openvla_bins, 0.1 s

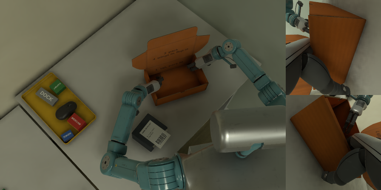R 262 -140 1581, -22 13 97, -90 35 -25, 34, tips 16 23 124, 21 71 126, 4 72 125. L 31 -59 1545, -14 -30 94, -95 31 -4, 75, tips 15 -1 124, 21 -92 125, 4 -92 125. Base. Camera 2180, -1 -40 -92

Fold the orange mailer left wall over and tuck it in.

128 126 117 129 132 132 89 128 128 128 128 128 128 128 128 128 129 123 119 100 137 128 200 128 128 128 128 128 128 128 128 128 128 128 128
